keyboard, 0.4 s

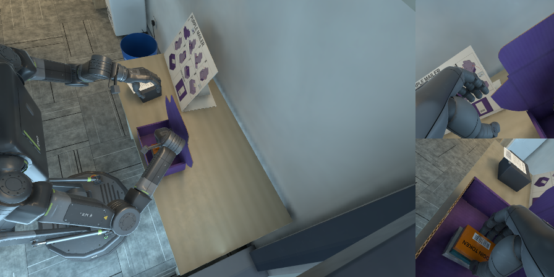R -64 1025 547, 0 100 0, -38 0 92, 43, tips 15 14 125, 21 72 126, 4 72 125, -13 70 122, -28 90 109. L -119 840 693, 32 95 4, -87 31 -38, 50, tips 15 -14 124, 21 -79 125, 4 -79 126, -12 -80 122, -27 -82 109. Base. Camera 1862, 12 86 50, 99 -14 0

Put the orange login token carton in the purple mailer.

R> z11 thumb 0 -6 0 index 0 8 0 middle 0 8 0 ring 0 8 0 little 0 6 -3 L> x1
